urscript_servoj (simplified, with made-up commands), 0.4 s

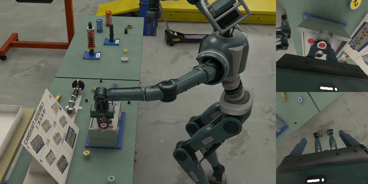R joints 128 14 -104 73 -54 98 -123, 466 -45 372, 0 0 -100, 0 -100 0, 110. L joints 91 69 -97 49 107 -85 89, 469 593 114, 8 -20 -98, 94 35 0, 30. Torso joints 325. Base. Camera -213 1828 1229, 31 -77 -55, -92 -39 2
right: servoj([2.2423, 0.2437, -1.8065, 1.2753, -0.9344, 1.7117, -2.1431])
right: rq_move(0)
left: servoj([1.5860, 1.2040, -1.6956, 0.8484, 1.8653, -1.4922, 1.5489])
left: rq_move(185)
set_torso([0.325])
set_base([0.000, 0.000, 0.0000])

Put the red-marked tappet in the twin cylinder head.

left: servoj([1.5750, 1.2023, -1.6947, 0.8461, 1.8687, -1.4834, 1.5458])
left: rq_move(199)
